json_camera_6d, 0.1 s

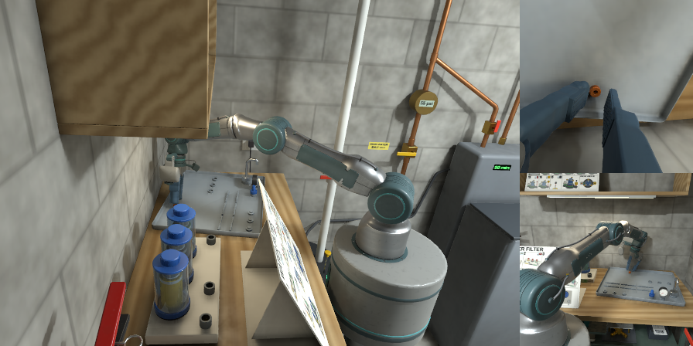R -321 102 1335, -9 98 18, -4 17 -98, 25. Base. Camera 720, 7 -90 -42
{"arm": {"position": [-0.321, 0.102, 1.335], "rotation": [0.995, 0.094, -0.024, -0.041, 0.174, -0.984], "gripper": 0.025}, "base": [0.000, 0.000, 0.000]}

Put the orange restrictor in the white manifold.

{"arm": {"position": [-0.324, 0.117, 1.341], "rotation": [0.995, 0.095, -0.024, -0.041, 0.174, -0.984], "gripper": 0.025}, "base": [0.000, 0.000, 0.000]}
